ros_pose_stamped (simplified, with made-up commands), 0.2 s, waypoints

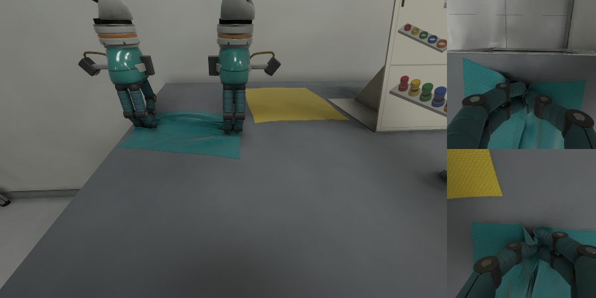R 502 -18 17, 0 0 -100, -100 -2 0, 0, tips 0 10 140, 12 26 145, -12 24 145. L 502 175 16, -2 0 -100, 100 1 -2, 0, tips 0 12 143, 12 -3 145, -12 -2 145. Base. Head 0 40. Camera 190 0 196, 77 0 -64, 0 -100 0
right_pose: {position: {x: 0.5022, y: -0.0183, z: 0.0166}, orientation: {x: 0.714, y: -0.700, z: -0.002, w: 0.001}}
right_gripper: {position: 0.0000}
right_thumb: {thumb_x: 0.0000, thumb_y: 0.0103, thumb_z: 0.1395}
right_index: {index_x: 0.0115, index_y: 0.0256, index_z: 0.1454}
right_middle: {middle_x: -0.0115, middle_y: 0.0237, middle_z: 0.1451}
left_pose: {position: {x: 0.5018, y: 0.1751, z: 0.0164}, orientation: {x: -0.704, y: -0.710, z: 0.006, w: 0.005}}
left_gripper: {position: 0.0000}
left_thumb: {thumb_x: 0.0000, thumb_y: 0.0117, thumb_z: 0.1433}
left_index: {index_x: 0.0115, index_y: -0.0029, index_z: 0.1447}
left_middle: {middle_x: -0.0115, middle_y: -0.0021, middle_z: 0.1446}
base: {forward: 0.0000, left: 0.0000, turn_left: 0.000}
head: {pan: 0.001, tilt: 0.699}

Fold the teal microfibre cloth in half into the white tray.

right_pose: {position: {x: 0.5022, y: -0.0183, z: 0.0186}, orientation: {x: 0.711, y: -0.703, z: -0.003, w: 0.003}}
right_thumb: {thumb_x: 0.0000, thumb_y: 0.0118, thumb_z: 0.1387}
right_index: {index_x: 0.0115, index_y: 0.0215, index_z: 0.1444}
right_middle: {middle_x: -0.0115, middle_y: 0.0208, middle_z: 0.1448}
left_pose: {position: {x: 0.5018, y: 0.1751, z: 0.0184}, orientation: {x: -0.704, y: -0.710, z: 0.008, w: 0.007}}
left_gripper: {position: 0.0010}
left_thumb: {thumb_x: 0.0000, thumb_y: 0.0025, thumb_z: 0.1389}
left_index: {index_x: 0.0115, index_y: 0.0042, index_z: 0.1414}
left_middle: {middle_x: -0.0115, middle_y: 0.0056, middle_z: 0.1409}
base: {forward: -0.0001, left: 0.0000, turn_left: 0.000}
head: {pan: 0.007, tilt: 0.697}
